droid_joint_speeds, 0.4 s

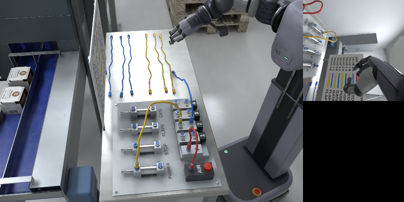R joints 91 61 110 133 46 89 -148, 491 -156 332, 44 -43 -79, 87 42 25, 14, tips 14 21 91, 14 58 91, 5 36 63, -8 33 56. Torso joints 845. Base. Camera 897 544 893, -29 -62 -73, -91 42 -1

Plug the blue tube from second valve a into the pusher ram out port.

[-0.05, 0.73, -0.02, 0.02, 0.33, -0.25, 0.15, 0.82, 0.000, 0.000, 0.000, 0.000, 0.000, 0.000, 0.000, 0.000, 0.000, 0.000, 0.000, 0.000, 0.000, 0.000, 0.000, 0.000]
